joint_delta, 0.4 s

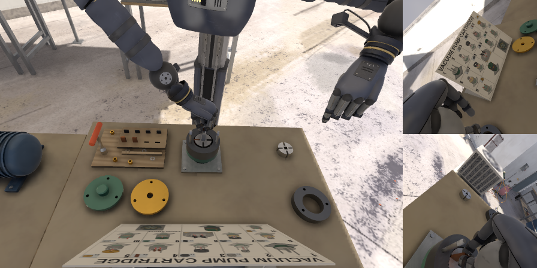R joints 103 6 -140 105 55 3 24, 386 74 972, 10 11 -99, -24 97 9, 0, tips 16 36 125, 17 51 125, 6 44 67, -10 42 59, -22 41 53. L joints 120 98 -116 125 86 -58 3, 420 370 1150, 1 0 -100, -91 42 -1, 5, tips 15 -32 125, 15 -61 126, 7 -44 74, -10 -40 66, -21 -39 59. Torso joints 838. Base. Camera 864 145 1490, -65 -11 -75, -23 97 6

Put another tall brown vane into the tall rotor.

R452551557522468422458500t501507498i500496499m500500500r500500500l500499501 L500502500498502501496500t500501499i500500499m500500500r500500500l500500500 B500500500
